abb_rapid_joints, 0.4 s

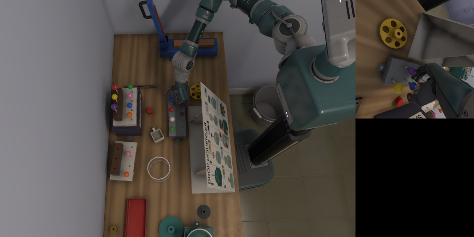R joints 65 68 -109 107 -96 28 63, 430 -232 86, 67 6 -74, -59 66 -47, 39, tips 15 20 125, 24 74 125, 6 74 126, -10 41 66, -21 39 60. Torso joints 874. Camera 514 282 1268, -7 -33 -94, -98 19 1
MoveAbsJ [64.7,68.3,-109.1,106.7,-95.9,27.5,63.5], vmax, fine, tool0;
g_MoveTo 39.1;
Set_thumb [14.7,19.9,125.0];
Set_index [23.9,73.8,125.5];
Set_middle [6.2,74.2,125.8];
Set_ring [-9.6,40.6,65.8];
Set_little [-21.0,38.9,59.5];
Set_torso [873.9];

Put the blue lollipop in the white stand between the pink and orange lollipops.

MoveAbsJ [64.7,68.1,-109.1,106.9,-96.5,27.6,64.2], vmax, fine, tool0;
g_MoveTo 22.0;
Set_thumb [14.8,29.7,125.0];
Set_index [23.9,65.2,125.5];
Set_middle [6.2,65.2,125.9];
Set_ring [-9.7,40.3,65.2];
Set_little [-21.0,39.5,58.7];
